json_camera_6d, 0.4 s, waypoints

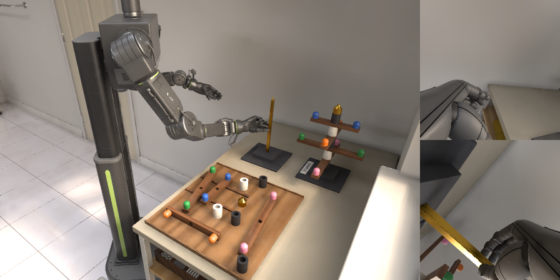R 257 -49 1307, 85 19 -49, 52 -44 73, 7, tips 12 30 104, 20 50 105, 4 51 104, -8 34 48, -16 30 49. L 25 -219 1501, 65 72 -25, -59 26 -77, 81, tips 13 10 103, 18 -89 104, 3 -90 105, -11 -90 102, -24 -88 86. Base. Camera 742, -1 -87 -49
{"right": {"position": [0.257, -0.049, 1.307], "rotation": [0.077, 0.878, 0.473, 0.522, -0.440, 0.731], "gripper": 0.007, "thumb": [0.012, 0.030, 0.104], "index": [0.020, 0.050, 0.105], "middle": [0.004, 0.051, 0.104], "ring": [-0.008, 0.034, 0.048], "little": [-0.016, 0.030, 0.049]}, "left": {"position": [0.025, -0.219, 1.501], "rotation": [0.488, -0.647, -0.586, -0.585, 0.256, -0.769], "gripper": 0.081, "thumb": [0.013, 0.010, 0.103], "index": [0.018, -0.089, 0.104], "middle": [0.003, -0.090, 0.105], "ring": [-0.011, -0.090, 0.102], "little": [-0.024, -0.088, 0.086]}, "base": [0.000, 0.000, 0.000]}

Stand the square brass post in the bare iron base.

{"right": {"position": [0.257, -0.048, 1.308], "rotation": [0.075, 0.878, 0.472, 0.522, -0.438, 0.732], "gripper": 0.015, "thumb": [0.013, 0.025, 0.104], "index": [0.020, 0.055, 0.105], "middle": [0.004, 0.056, 0.104], "ring": [-0.008, 0.034, 0.047], "little": [-0.016, 0.032, 0.049]}, "left": {"position": [0.025, -0.219, 1.501], "rotation": [0.488, -0.647, -0.586, -0.585, 0.255, -0.770], "gripper": 0.081, "thumb": [0.013, 0.010, 0.103], "index": [0.018, -0.089, 0.104], "middle": [0.003, -0.090, 0.105], "ring": [-0.011, -0.090, 0.102], "little": [-0.024, -0.088, 0.086]}, "base": [0.000, 0.000, 0.000]}
